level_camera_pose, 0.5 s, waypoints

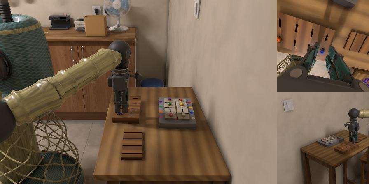R -70 501 877, 0 100 0, -6 0 -100, 31. Camera 571, 0 45 89, 100 0 0
R482625469500600500494500400031

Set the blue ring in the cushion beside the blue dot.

R483631469
